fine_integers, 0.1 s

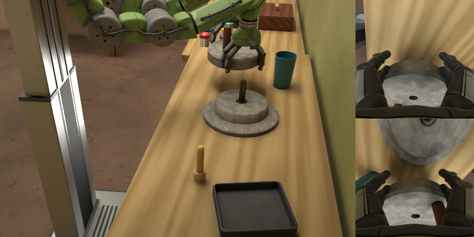R 593 37 1068, -3 12 -99, -97 -23 0, 102, tips 18 -59 147, 18 59 147, -18 66 145, -18 -66 145. L 547 238 1070, 2 -10 -100, 97 22 0, 101, tips 18 59 146, 18 -58 147, -18 -66 145, -18 66 145. Base. Camera 483 -1227 1646, -8 84 -54, 100 9 -1
59303,3709,106847,-24064,18959,1438,10161,1842,-5904,14670,1842,5857,14702,-1842,6632,14533,-1842,-6629,14521,54738,23772,107033,19069,23937,-919,10135,1842,5889,14643,1842,-5847,14700,-1842,-6562,14539,-1842,6584,14518,0,0,0

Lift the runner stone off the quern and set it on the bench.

57814,9017,105541,-23479,19164,1804,10165,1842,-5844,14690,1842,5891,14697,-1842,1704,14490,-1842,-1717,14384,55367,25925,105209,19599,23092,-1098,10166,1842,5891,14622,1842,-5880,14694,-1842,-1724,14409,-1842,1774,14412,7,14,2
